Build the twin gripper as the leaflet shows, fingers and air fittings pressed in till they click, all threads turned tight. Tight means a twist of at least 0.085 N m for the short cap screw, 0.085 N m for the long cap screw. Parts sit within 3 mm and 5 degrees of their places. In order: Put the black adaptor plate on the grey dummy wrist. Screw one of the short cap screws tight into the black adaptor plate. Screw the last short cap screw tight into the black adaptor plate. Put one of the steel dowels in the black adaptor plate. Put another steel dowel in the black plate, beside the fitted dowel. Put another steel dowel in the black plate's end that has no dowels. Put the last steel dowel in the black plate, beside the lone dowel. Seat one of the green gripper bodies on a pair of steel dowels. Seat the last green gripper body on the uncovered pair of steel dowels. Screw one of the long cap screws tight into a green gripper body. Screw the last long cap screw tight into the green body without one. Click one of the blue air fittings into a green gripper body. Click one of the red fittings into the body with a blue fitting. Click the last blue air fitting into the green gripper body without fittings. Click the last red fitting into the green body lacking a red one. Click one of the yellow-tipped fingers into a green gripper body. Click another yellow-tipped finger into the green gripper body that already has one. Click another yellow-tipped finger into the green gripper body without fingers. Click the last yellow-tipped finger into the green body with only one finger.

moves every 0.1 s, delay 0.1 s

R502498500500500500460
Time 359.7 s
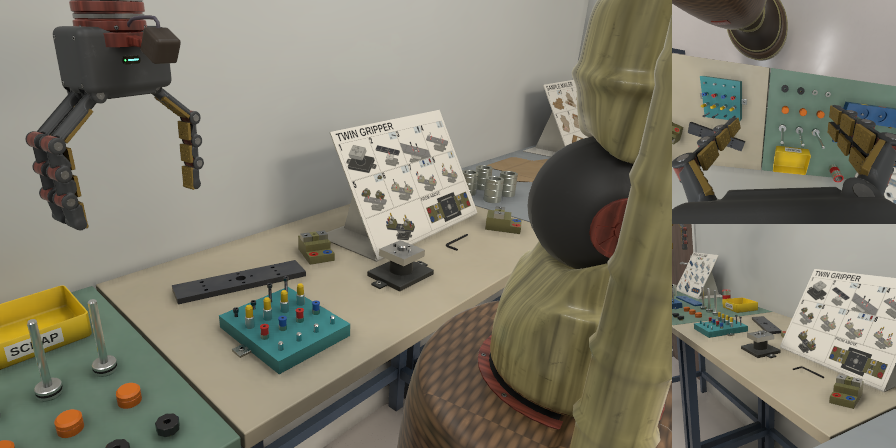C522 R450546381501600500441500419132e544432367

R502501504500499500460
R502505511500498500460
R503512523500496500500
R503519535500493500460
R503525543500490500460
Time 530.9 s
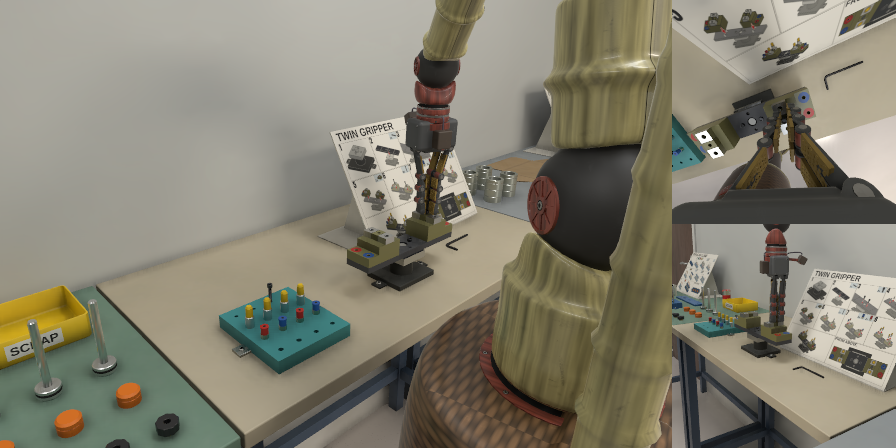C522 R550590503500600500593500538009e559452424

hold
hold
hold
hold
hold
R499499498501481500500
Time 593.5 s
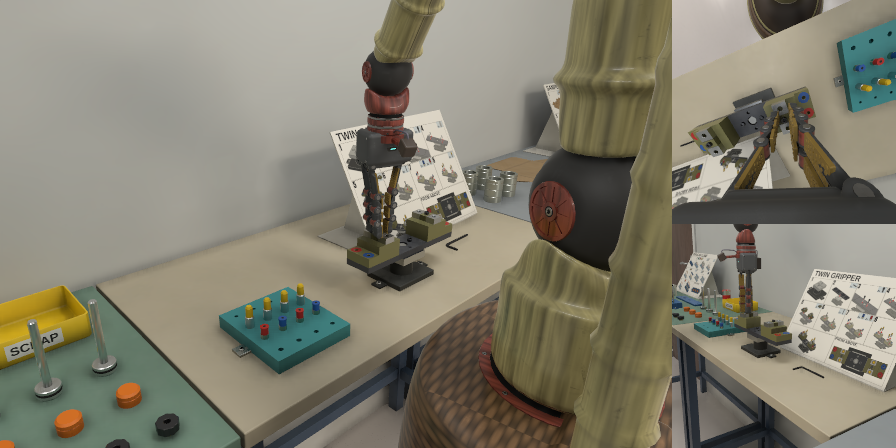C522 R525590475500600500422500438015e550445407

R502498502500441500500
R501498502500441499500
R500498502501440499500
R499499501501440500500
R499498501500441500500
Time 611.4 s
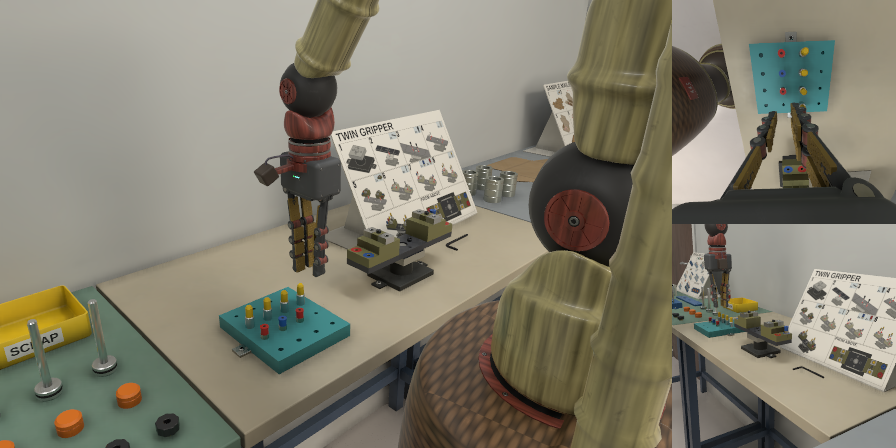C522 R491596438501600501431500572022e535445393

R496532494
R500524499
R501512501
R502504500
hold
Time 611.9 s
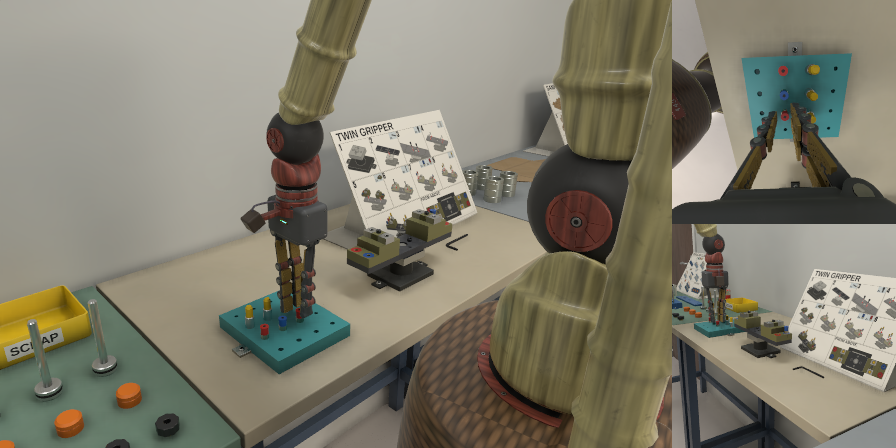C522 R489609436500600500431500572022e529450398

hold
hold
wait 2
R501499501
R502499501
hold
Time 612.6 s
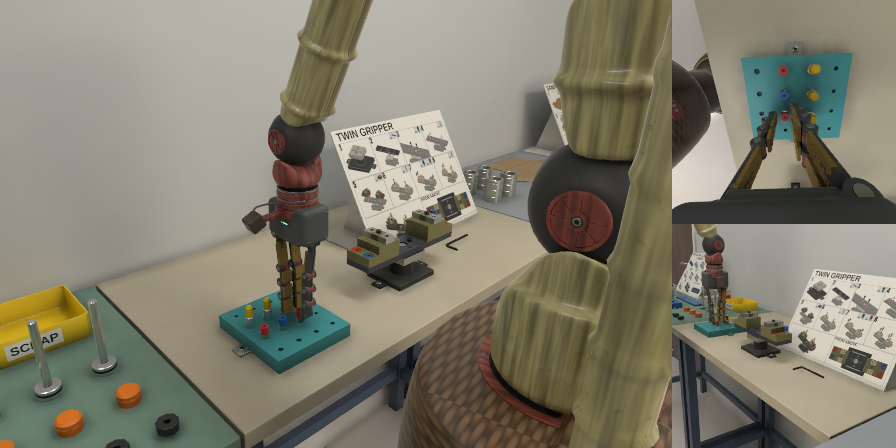C522 R489609436500600500431500572022e529451399

hold
hold
R501498500500500500478
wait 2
R501499500
hold
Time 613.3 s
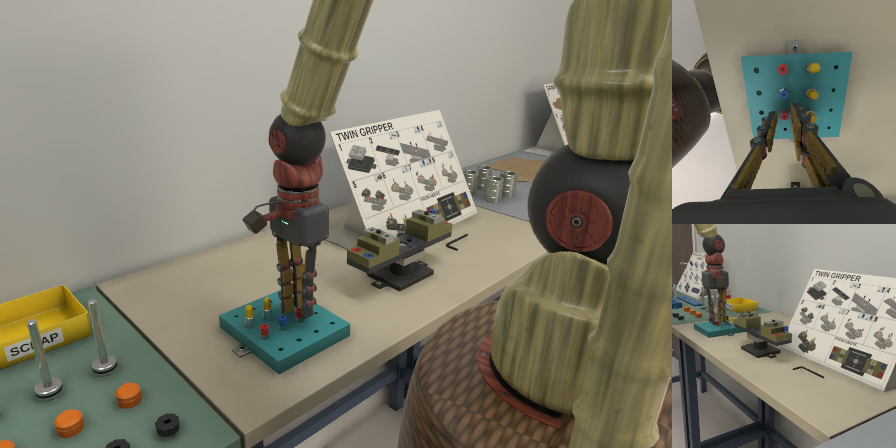C522 R489609436500600500431500572021e529451399

hold
hold
hold
hold
hold
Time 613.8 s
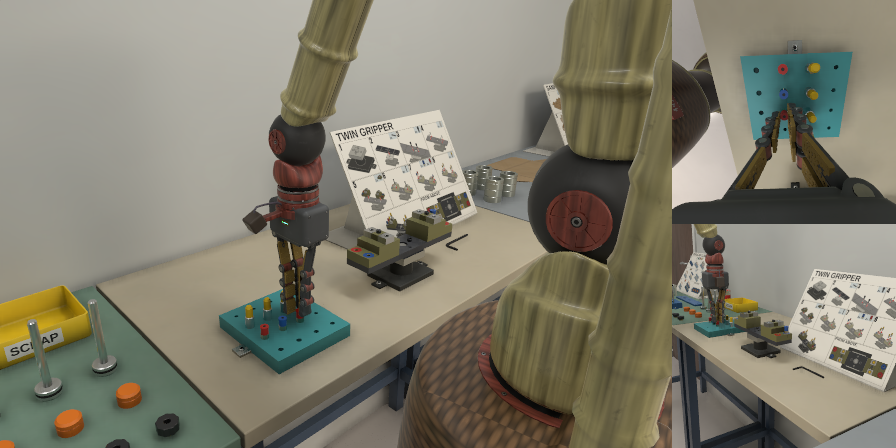C522 R489609436500600500431500572011e529451399

hold
hold
R501490500
R502480500
R505466503
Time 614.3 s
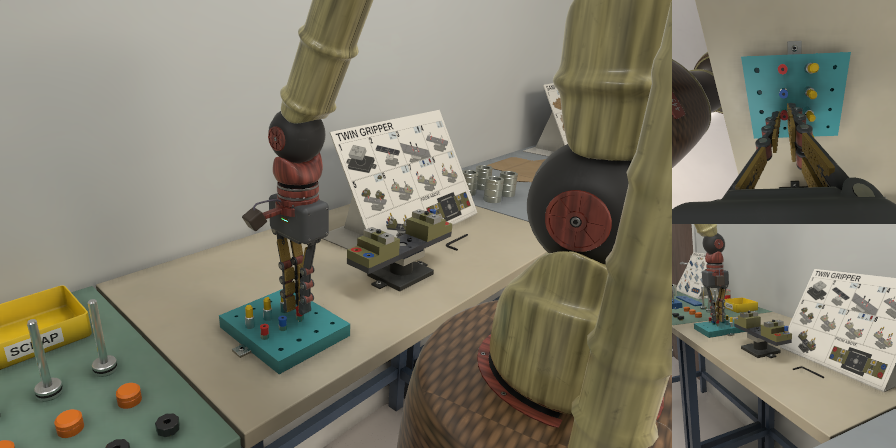C522 R489604436500600500431500572011e531448397

R510456508
R519456519
R529465528
R536476535
R539483539
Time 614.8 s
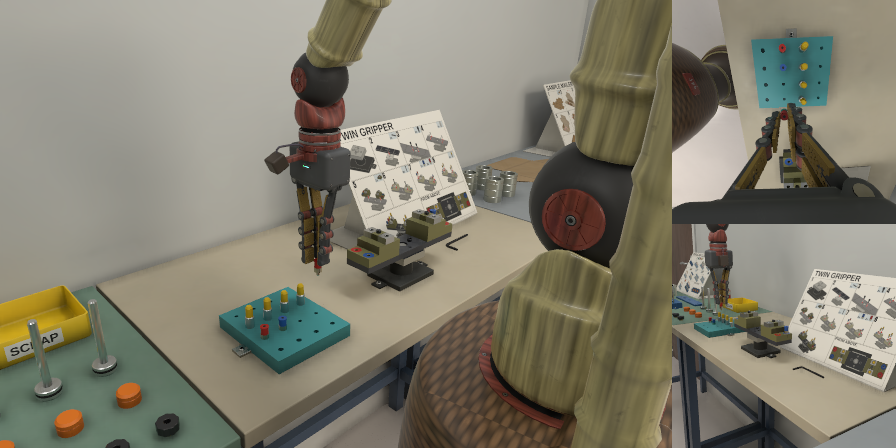C522 R500587447499600500431499572011e544441391

R540487539
R541488539
R541488539
R541488539
R540488538
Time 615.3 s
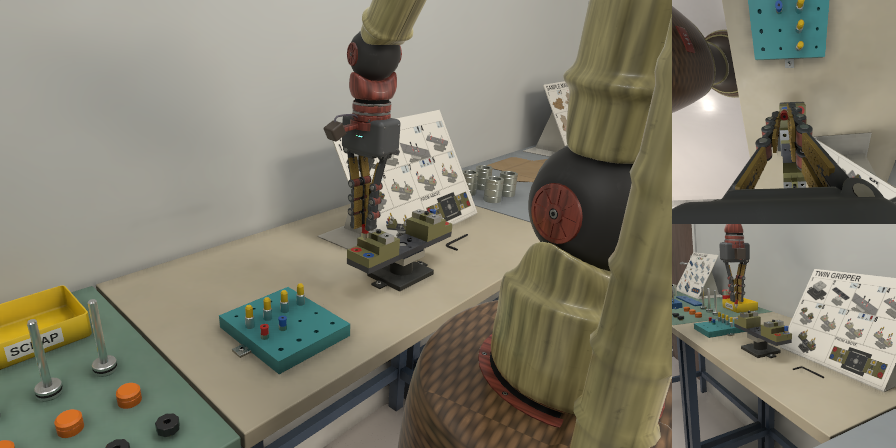C522 R521581467499600499431500572011e551440397

R540488538
R540488538
R541488538
R540487538
R540488538
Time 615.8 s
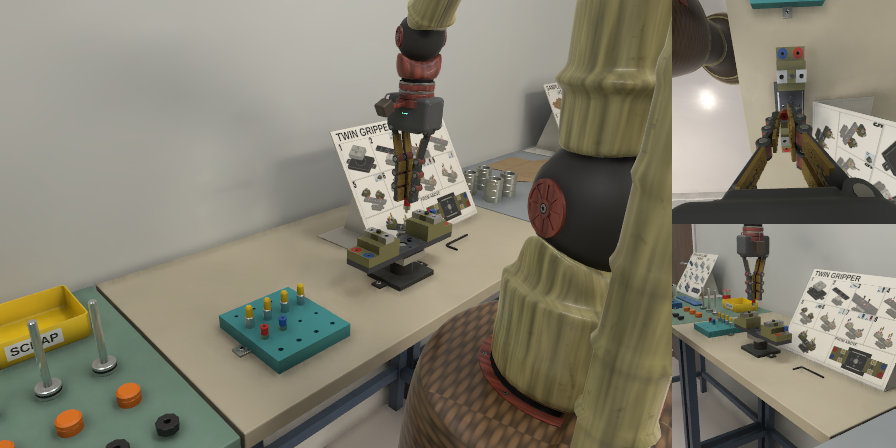C522 R544574489499600499431500572011e558442406

R540490537501500498500
R539494537
R533507531
R526520523
R515528513
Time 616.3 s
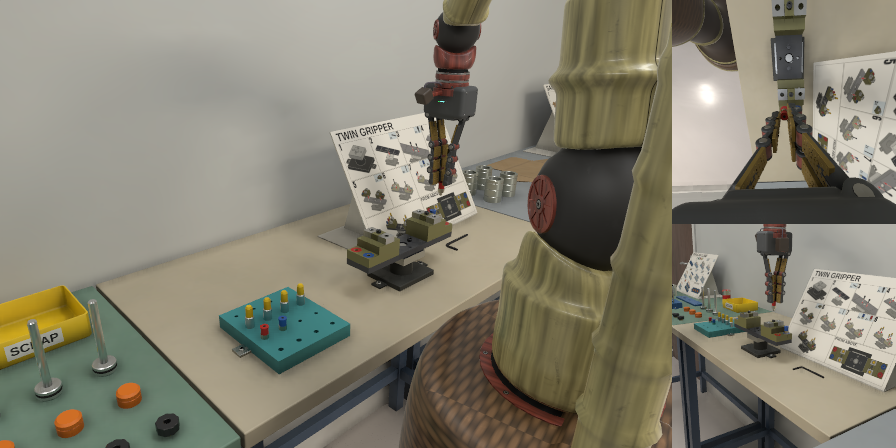C522 R560577505500600499431500572011e563447420

R507530506
R502527501
R501520499
R500510498
R501503498
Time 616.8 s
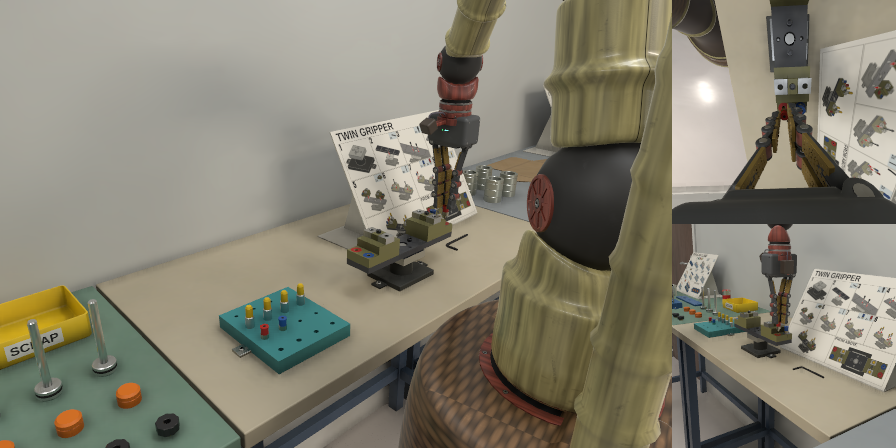C522 R561589507500600500431500572011e564453426

hold
hold
R500499499
hold
hold
hold
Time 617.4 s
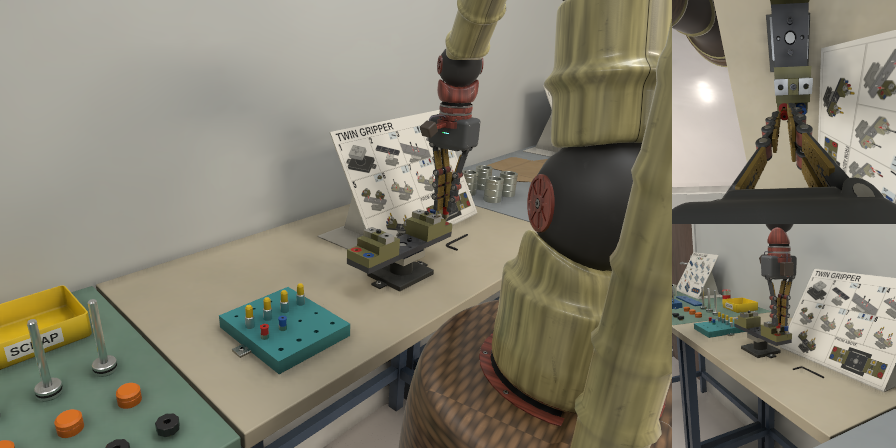C522 R561590507500600500431500572011e564453426

R500498497
R499498497
hold
hold
hold
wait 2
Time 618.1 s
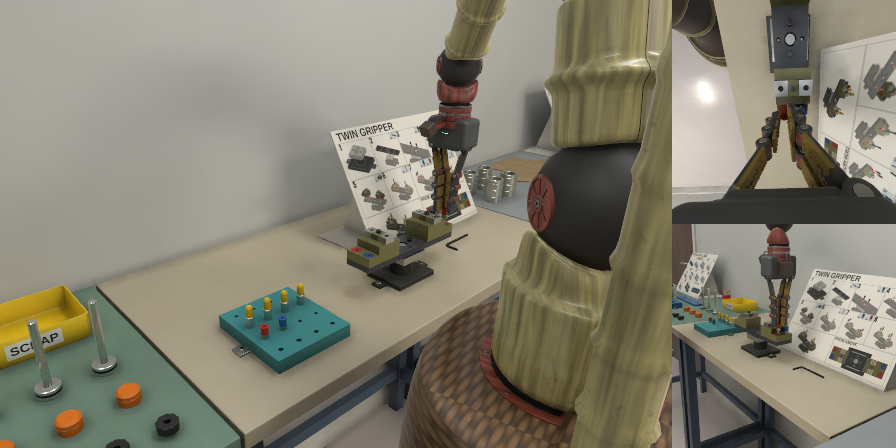C522 R561590506500600500431500572011e564453426

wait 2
R501500498
R501501498
R501503498
R500503498
R500503498
R500502498
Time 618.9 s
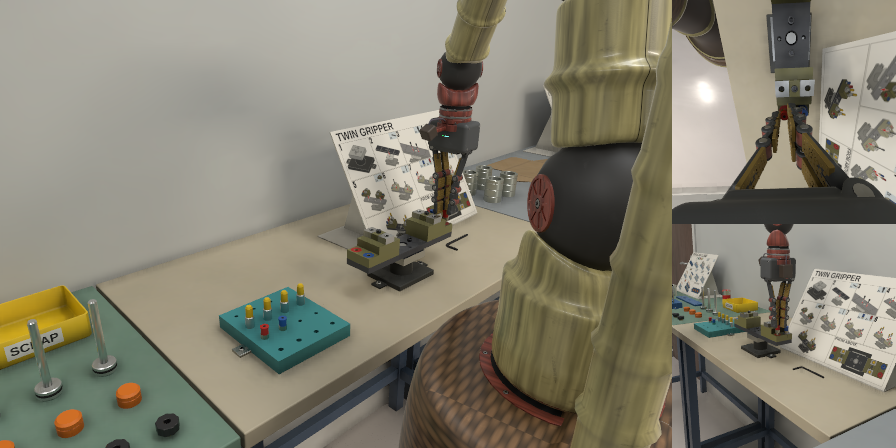C522 R561592506500600500431500572011e564454427

R500503498
R501502499
hold
hold
R500500498
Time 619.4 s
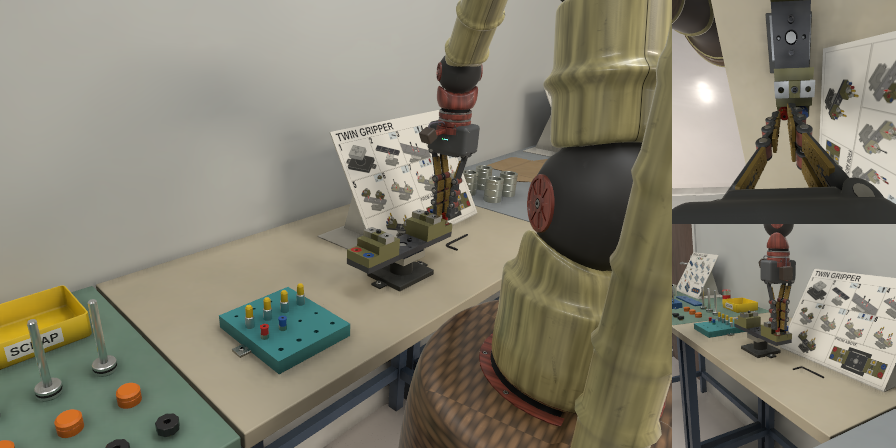C522 R561593506500600500431500572011e564454428

hold
R500502498
R500505498
R500508498
R500511498
R500513498
hold
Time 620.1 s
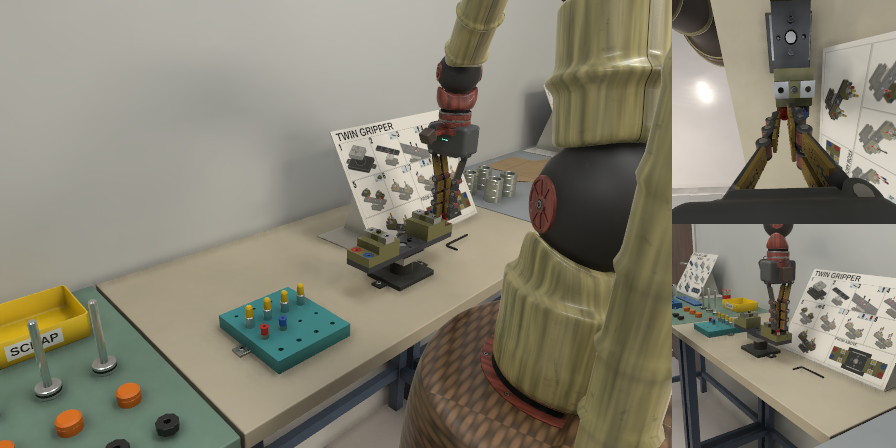C522 R561593506500600500431500572011e563455428

R501512498
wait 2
R501508498
R501505498
R501502498
R501500498
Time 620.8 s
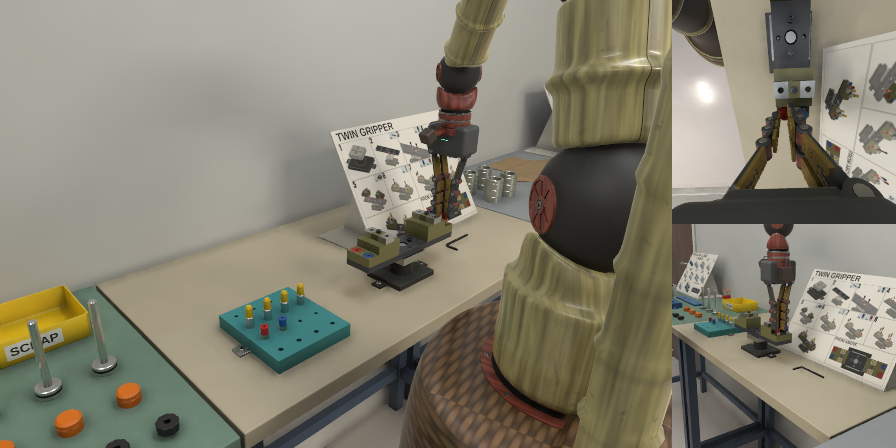C522 R561593506500600500431500572011e564455428

R501499498
R501498498500500500510
R501497498500500500508
hold
hold
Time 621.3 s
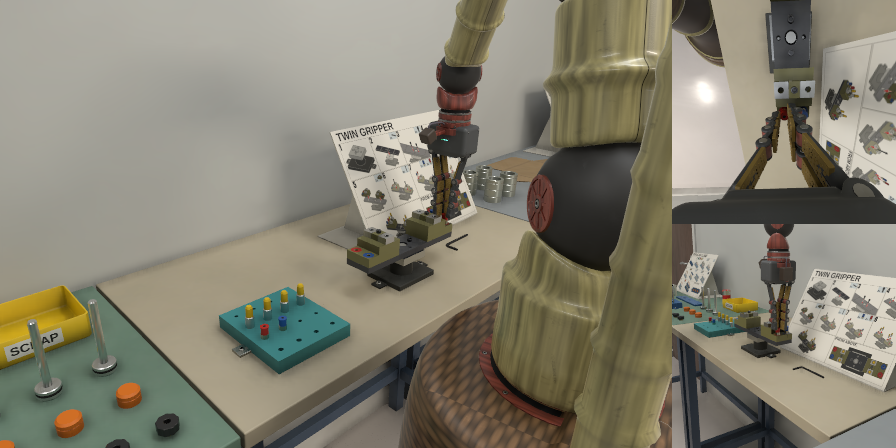C522 R561593506500600500431500572011e564454428

hold
hold
hold
hold
R499490499
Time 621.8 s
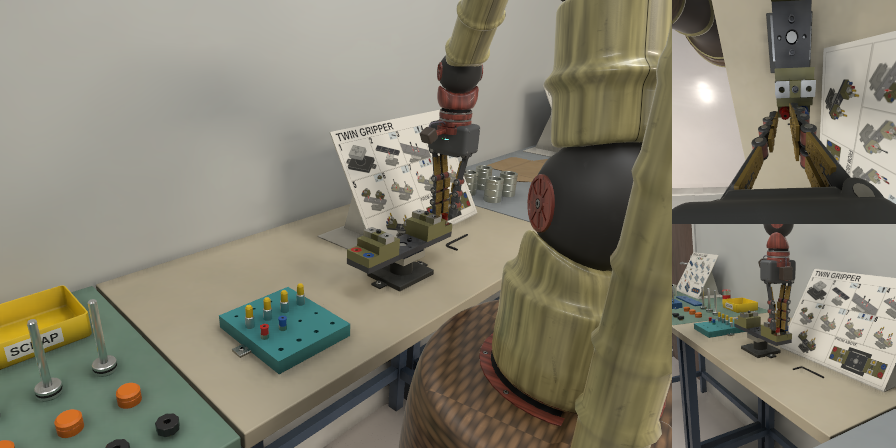C522 R561593506500600500431500572019e564454427

R499481497500500500503
R494470492
R487466485
R476473476
R468487467
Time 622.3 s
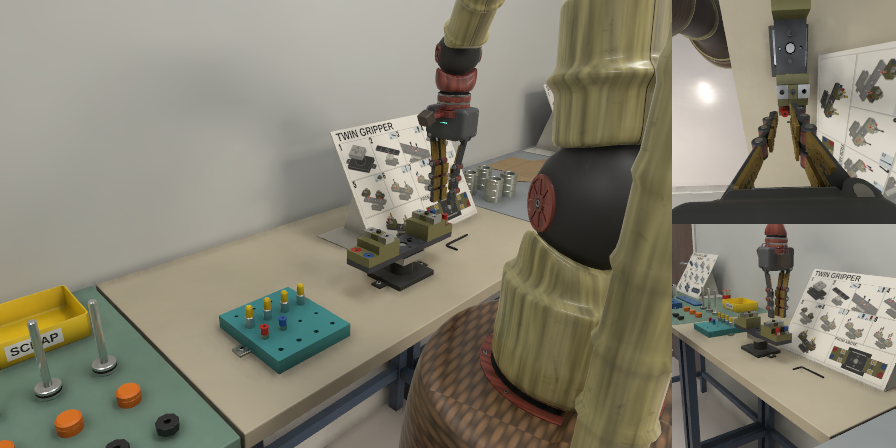C522 R557581502500600500431500572022e562447417

R463499462
R461504461500500501500
R461507460
R461507460
R461507460
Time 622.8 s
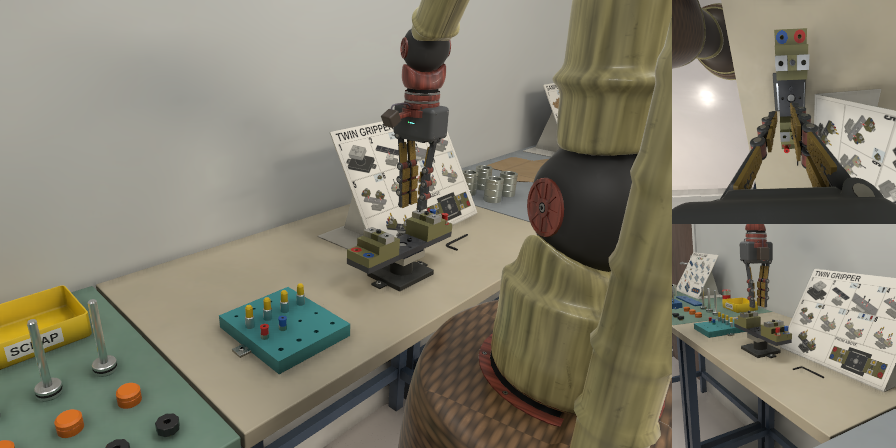C522 R537582483500600501431500572022e555442405

R461507460
R461506460
R460506460
R460507460
R460506460
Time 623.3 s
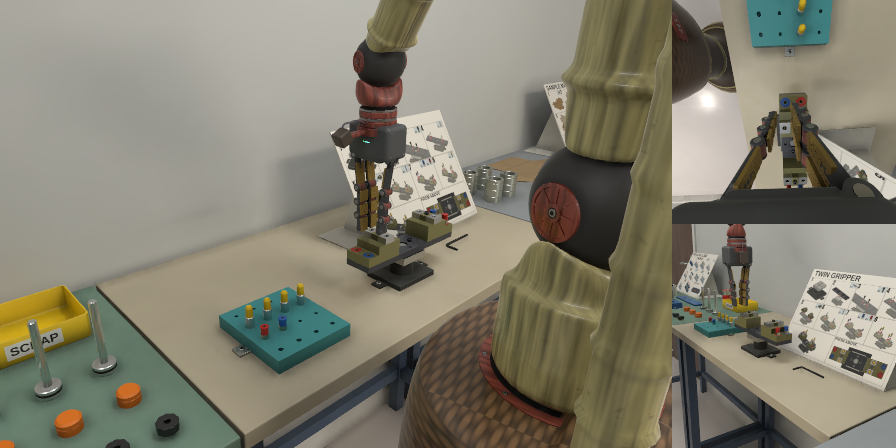C522 R516586462501600501431500572022e548441397

R461506460
R461507461
R461507460
R461508460
R463515463
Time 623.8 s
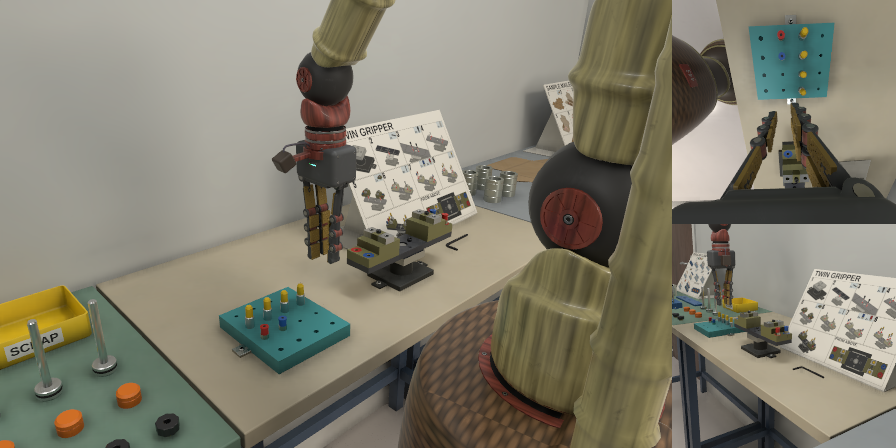C522 R495590442501600501431500572022e540442390

R467523468
R477530477
R487533486
R495529494
R500522499
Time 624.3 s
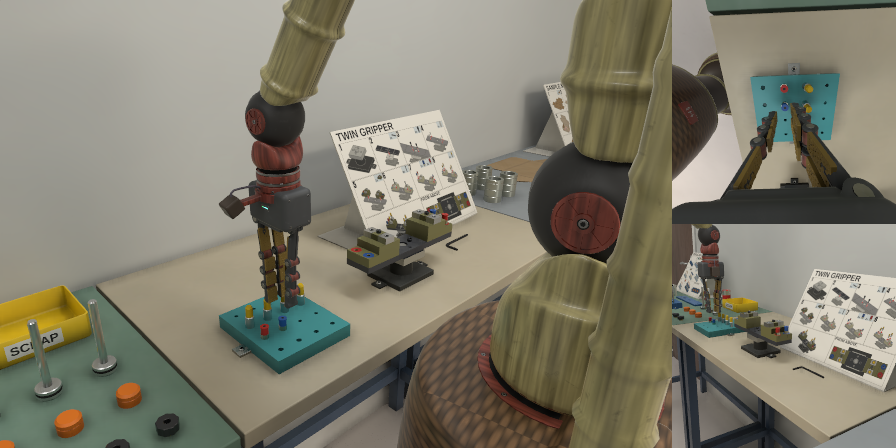C522 R482604429501600501431500572022e527449394

R501512501
R502504500
R501499500
hold
hold
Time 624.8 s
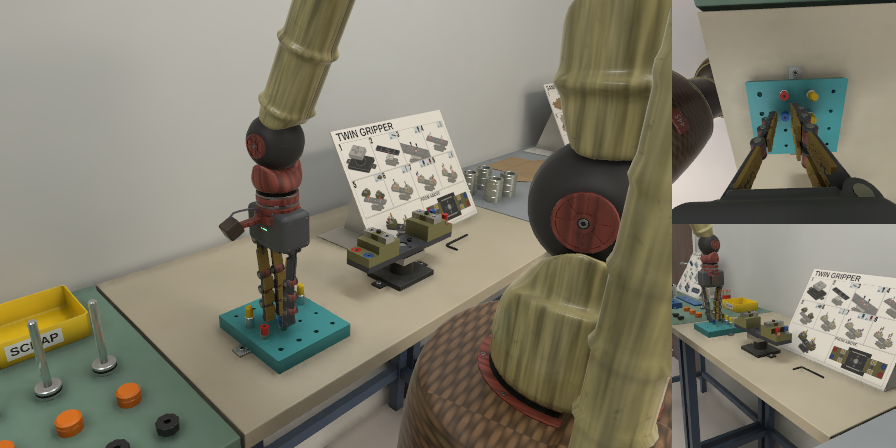C522 R482609429500600500431500572022e526451395

hold
hold
hold
R502499501
R502499502
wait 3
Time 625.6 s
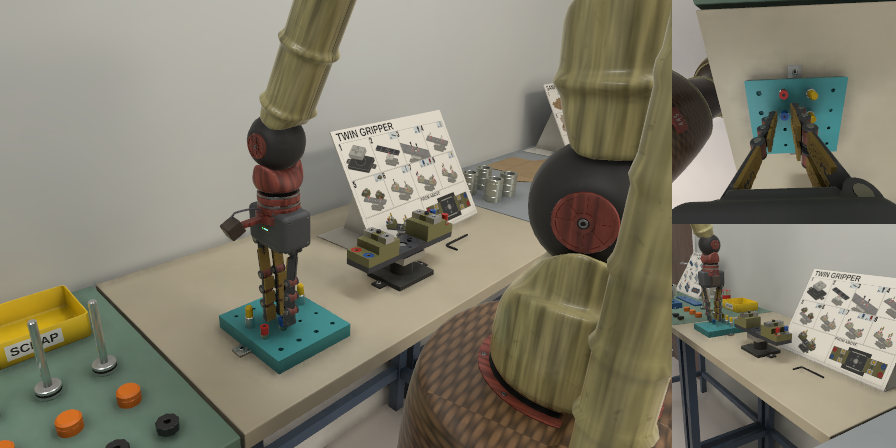C522 R482609430500600500431500572022e526451396

R502499499500500500478
hold
hold
hold
hold
hold
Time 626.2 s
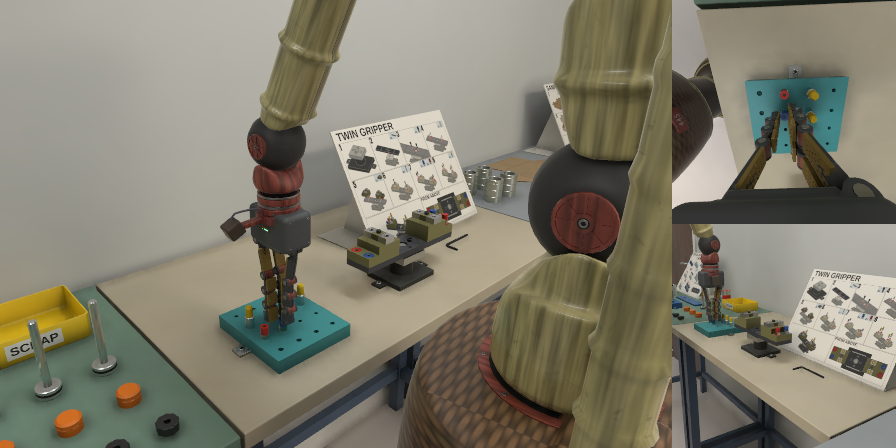C522 R483609430500600500431500572012e526451396

hold
hold
hold
hold
hold
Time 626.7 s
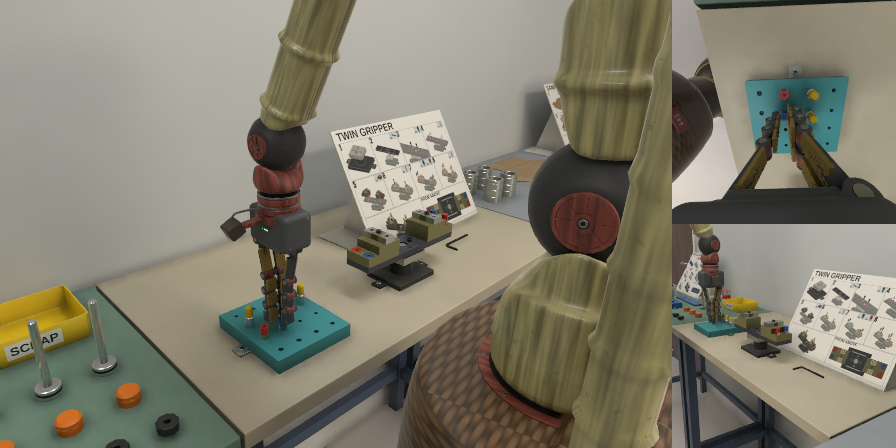C522 R483609430500600500431500572011e526451396

hold
R501491500
R503484502
R510477509
R519476516
R526476526
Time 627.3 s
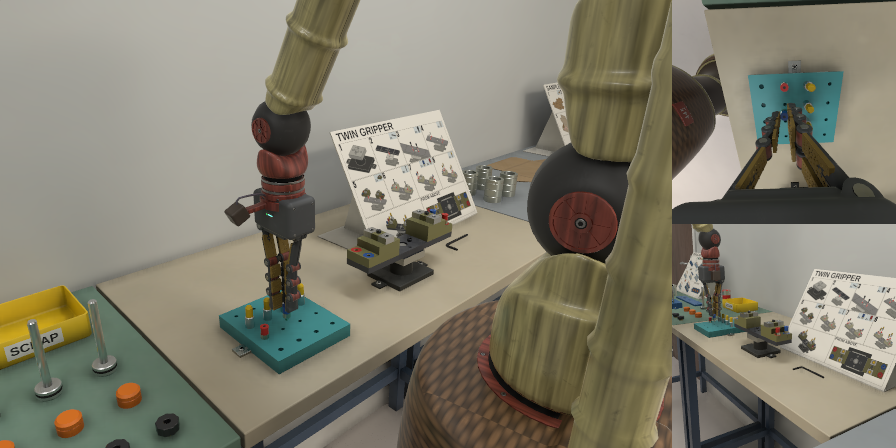C522 R486601433500600501431499572011e532446393

R533480532
R536481535
R536481535500500499500
R536480535
R536481535
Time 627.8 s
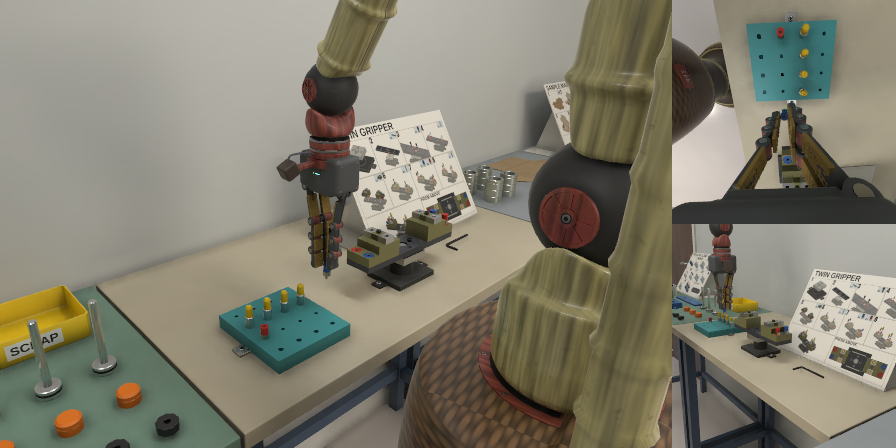C522 R506590452499600499431500572011e544442396

R535482533
R532484530
R525490524
R517498517
R509507509
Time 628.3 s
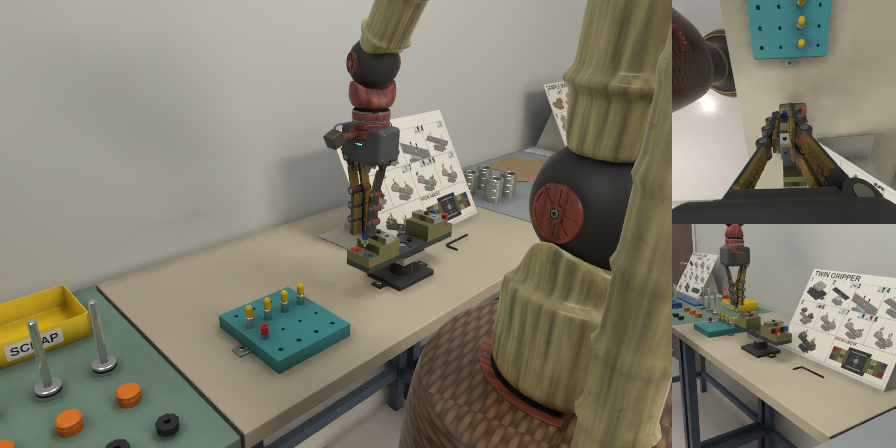C522 R518586465499600499431500572011e549441399

R504512503
R501509499
hold
hold
R501499499
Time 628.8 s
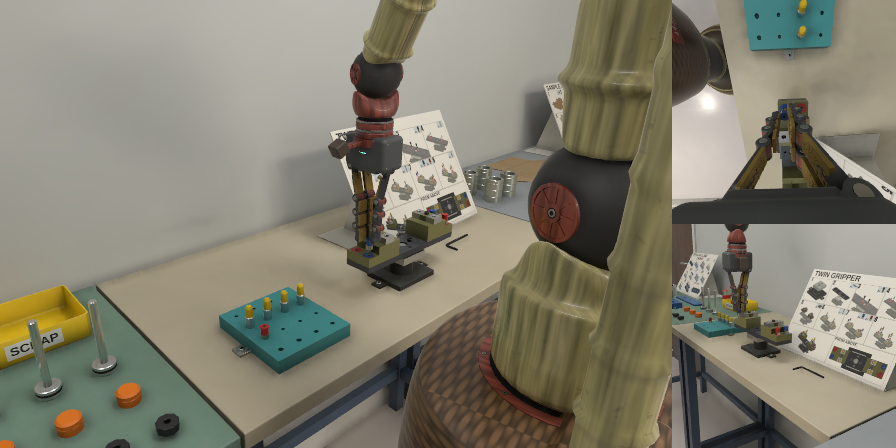C522 R519589466500600500431500572011e549443401

hold
R500499499
hold
hold
R500498498
R500498497
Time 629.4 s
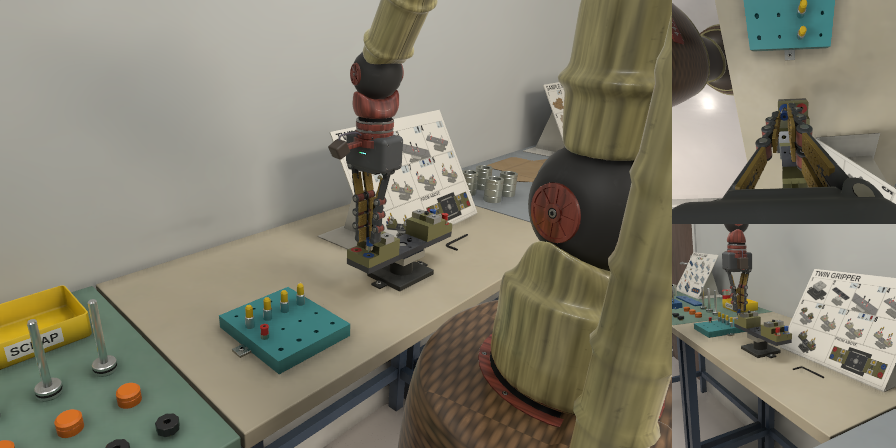C522 R519590466500600500431500572011e548443402

hold
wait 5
R500499499
R500500500
R500502500
R500503500
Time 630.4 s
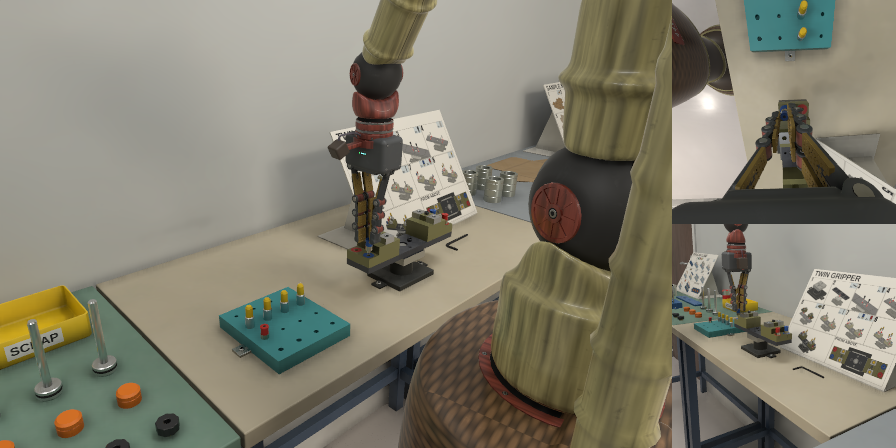C522 R519590465500600500431500572011e548443402

R500503499
R501503498
R501504498
R501506498
R500499500500500500500
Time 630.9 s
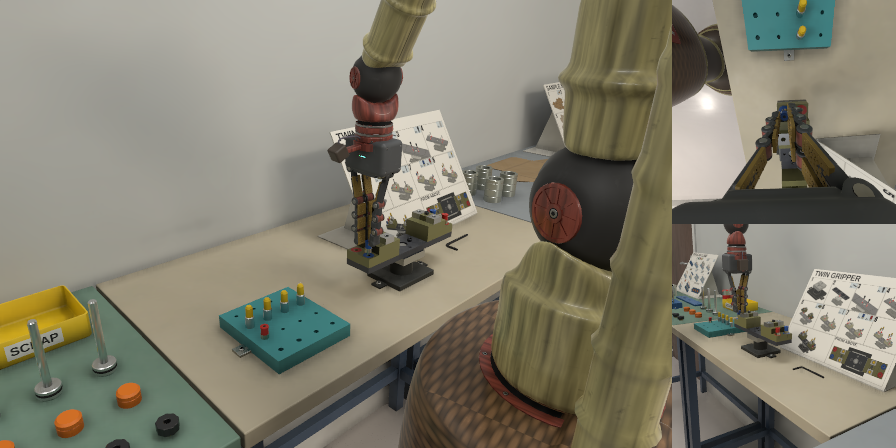C522 R519591466500600500431500572011e548444403

R501499499
hold
hold
hold
R501499498
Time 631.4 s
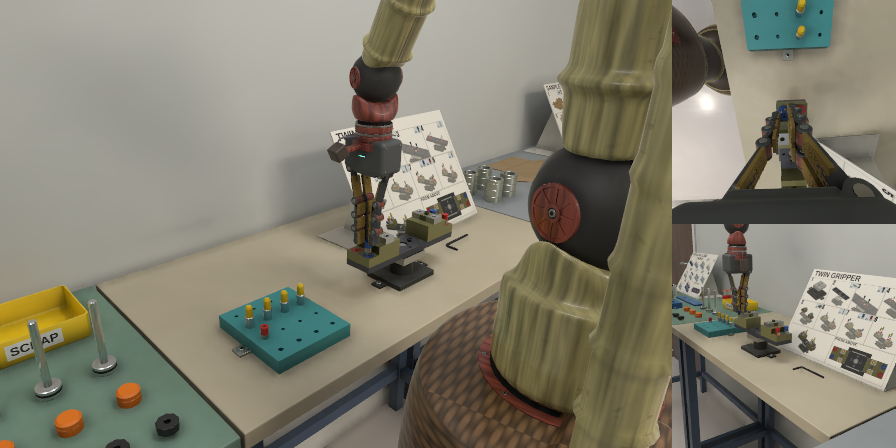C522 R519591466500600500431499572011e548444402

hold
R501498498
R501497498
R500496499
R500497499
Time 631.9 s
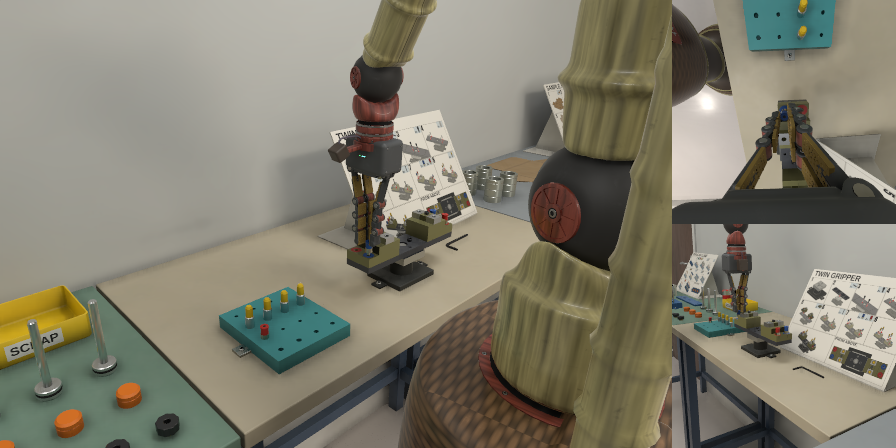C522 R519591465500600500431500572011e548443402

hold
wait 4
R500499499
R500501499
R500503498
R500503498
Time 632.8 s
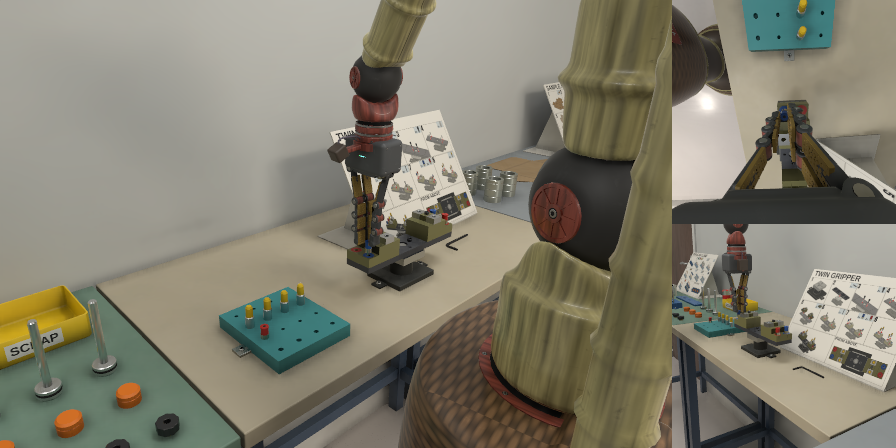C522 R519591465500600500431500572011e548444402

R500504499
R500505499
R500503499
R500499499
hold
hold
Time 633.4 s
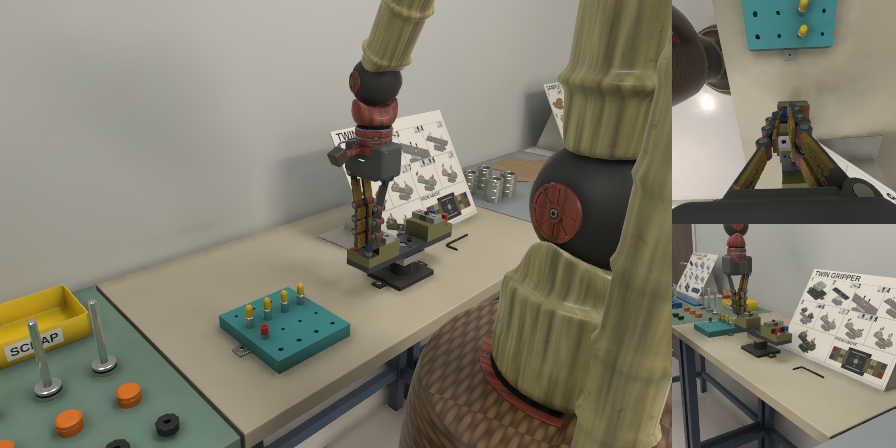C522 R519593465500600500431500572011e547444403

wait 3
R500503499
R500507499
R500510499
R500513499
hold
hold
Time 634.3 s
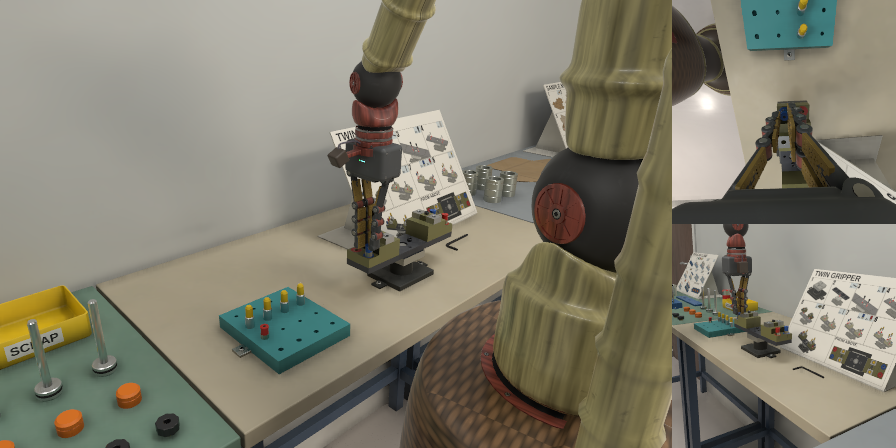C522 R519593466500600500431500572011e547445404

R500509498
R500506498
R500503498
R500501498
R500500498
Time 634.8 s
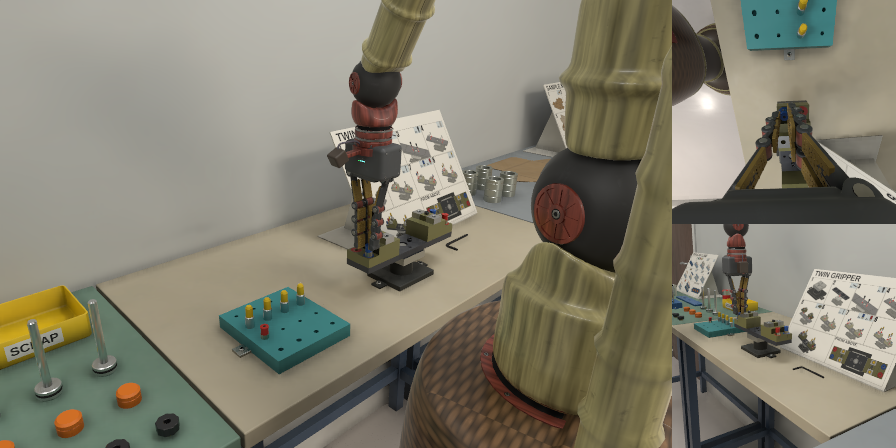C522 R519593466500600500431500572011e547445404

R500499498500500500510
R500499498500500500508
R500498498
hold
hold
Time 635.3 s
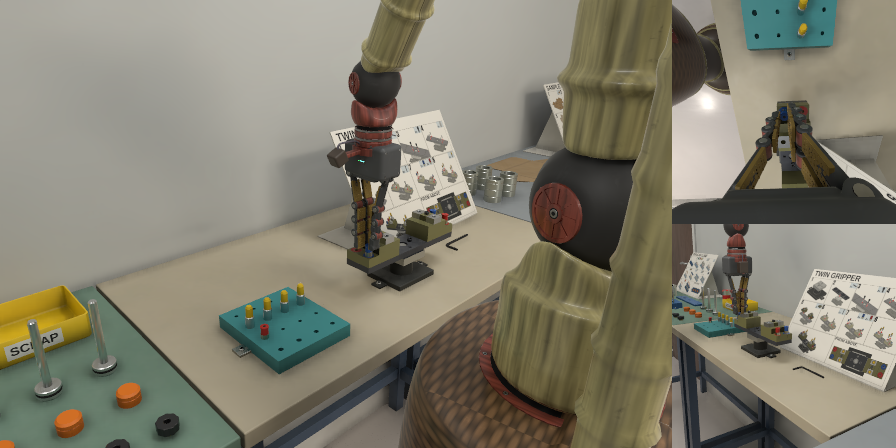C522 R518593466500600500431500572014e547444403

hold
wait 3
R501499499
hold
R501499499
hold
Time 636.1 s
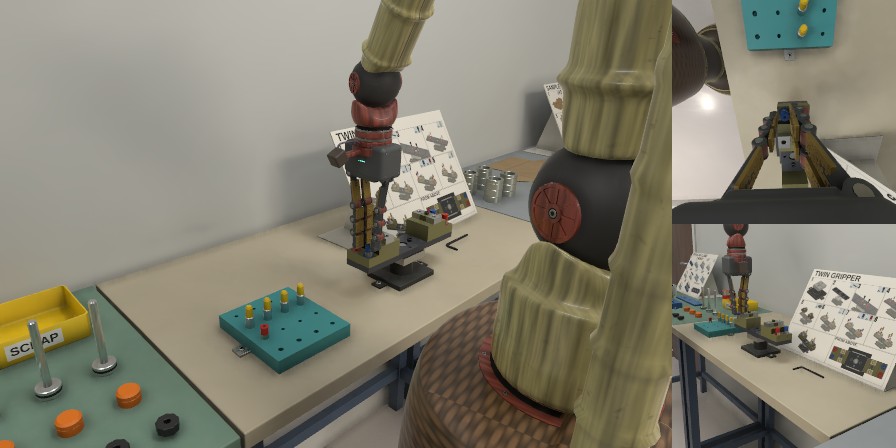C522 R519593465500600500431500572019e547444403

hold
R500490499
R498482497500500500503
R491480490
R483487480
R472498471
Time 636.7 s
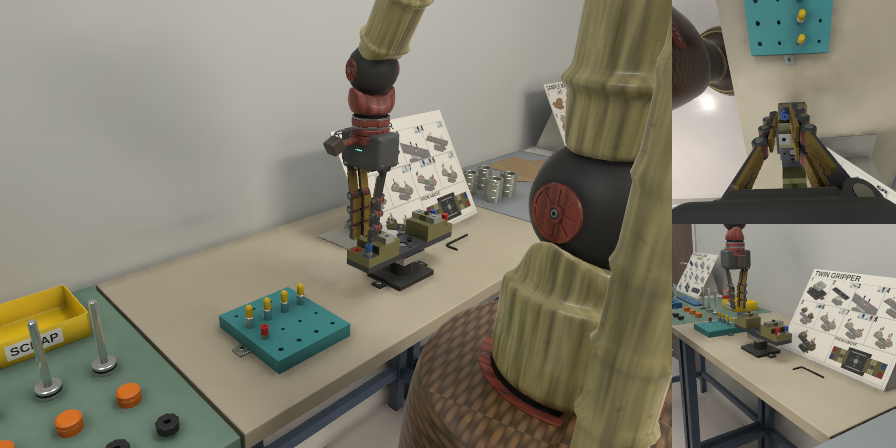C522 R513587460500600500431500572019e548441398

R465507464
R461512460
R460513460
R461514459
R461514459
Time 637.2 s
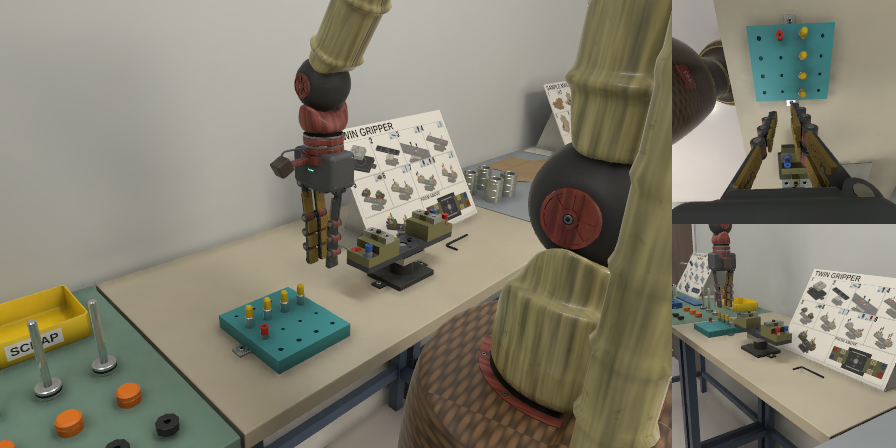C522 R493594440501600501431500572022e539443393

R462513459499500502500
R463514461
R470520468
R478525477
R488525488
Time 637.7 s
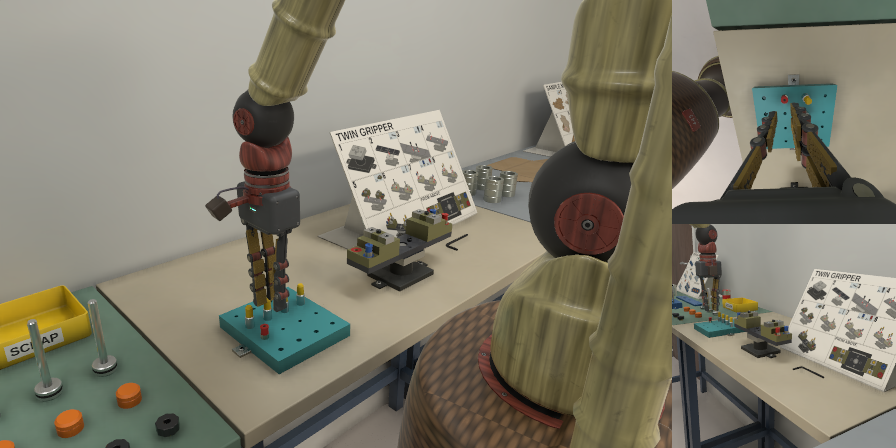C522 R477603424501600501431500572022e526448391

R496521495
R501512499
R502504500
R502500500
hold
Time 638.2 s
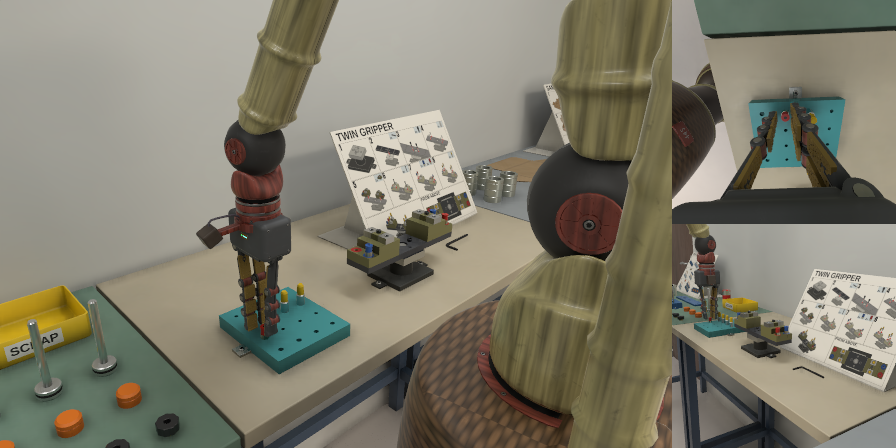C522 R476609423500600500431500572022e522451393

hold
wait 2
R502498502
hold
R501499501
R501499500
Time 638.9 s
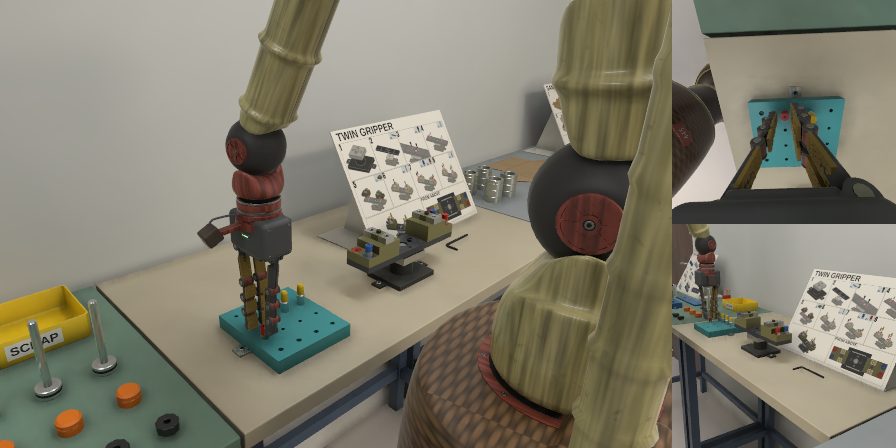C522 R476609424500600500431500572022e522451393

hold
R501498500500500500478
R502498500
R502498500
hold
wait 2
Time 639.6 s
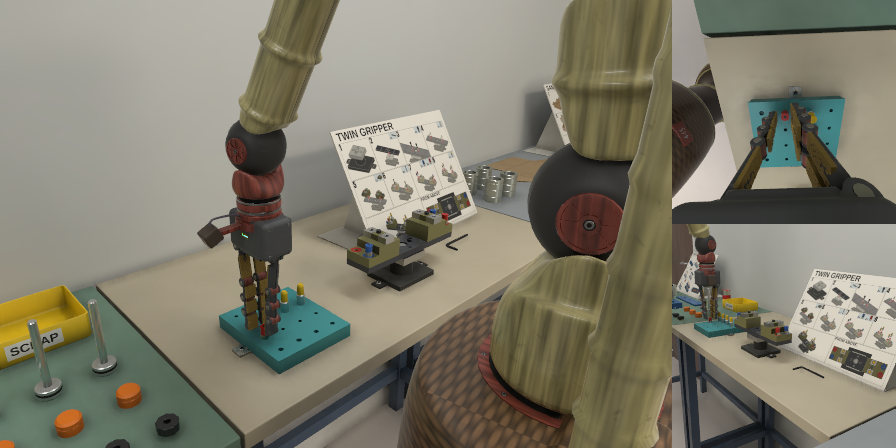C522 R476609424500600500431500572018e522451393

hold
hold
hold
R502490501
R504480503
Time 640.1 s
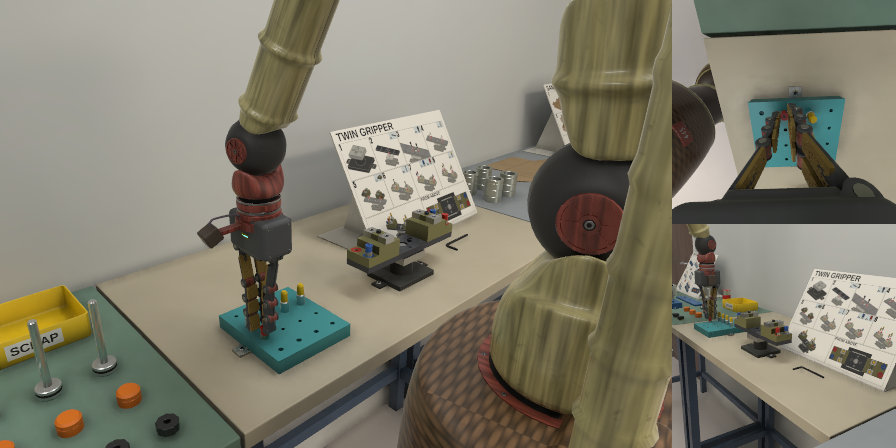C522 R476609424500600500431500572011e523450392

R510473511
R518472522
R527476533
R532481541
R534483545
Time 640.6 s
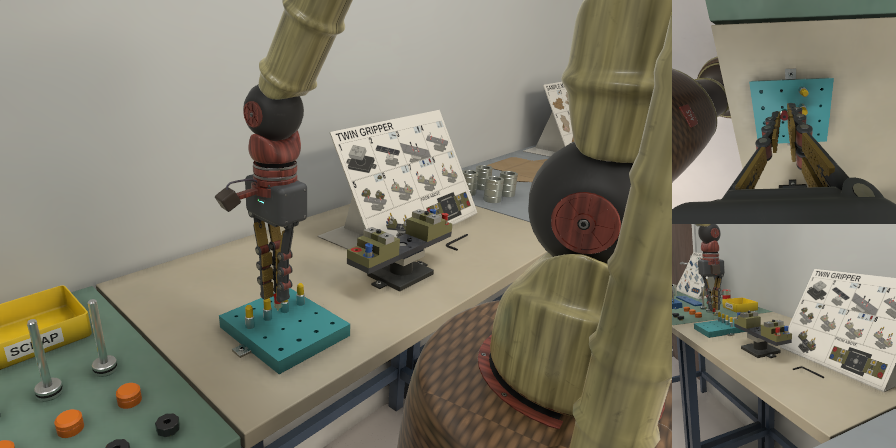C522 R485597434499600500431500572011e535445393

R535483545
R535483544
R535483543
R535484543
R533485542
